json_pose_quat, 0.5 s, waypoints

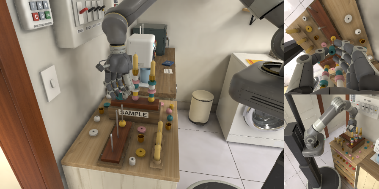R 504 353 203, -6 0 -100, 100 8 -6, 19, tips 0 -21 175, 30 15 177, 0 21 178, -30 16 177. Base. Camera -43 728 564, 65 -59 -48, -66 -75 2
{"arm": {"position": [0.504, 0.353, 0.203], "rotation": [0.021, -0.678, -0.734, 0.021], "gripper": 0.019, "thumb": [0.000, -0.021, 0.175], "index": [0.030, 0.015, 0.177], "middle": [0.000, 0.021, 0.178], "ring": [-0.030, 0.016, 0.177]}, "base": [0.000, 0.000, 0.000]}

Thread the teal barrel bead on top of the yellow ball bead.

{"arm": {"position": [0.503, 0.353, 0.163], "rotation": [0.002, -0.679, -0.734, 0.012], "gripper": 0.004, "thumb": [0.000, -0.015, 0.173], "middle": [0.000, 0.011, 0.175]}}
